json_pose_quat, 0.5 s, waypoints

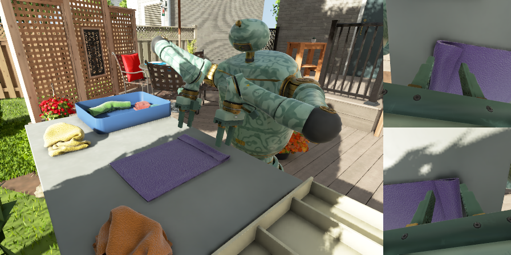R 436 -96 865, 21 0 -98, -97 -9 -21, 45. L 429 128 864, 21 -2 -98, 98 3 21, 45. Base. Camera 975 620 1232, -58 -72 -39, -78 62 1
{"right": {"position": [0.436, -0.096, 0.865], "rotation": [0.069, -0.735, 0.670, -0.079], "gripper": 0.045}, "left": {"position": [0.429, 0.128, 0.864], "rotation": [0.084, 0.693, 0.713, 0.066], "gripper": 0.045}, "base": [0.000, 0.000, 0.000]}

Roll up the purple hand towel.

{"right": {"position": [0.435, -0.069, 0.832], "rotation": [0.029, -0.738, 0.673, -0.034], "gripper": 0.048}, "left": {"position": [0.428, 0.124, 0.831], "rotation": [0.048, 0.695, 0.717, 0.023], "gripper": 0.048}}
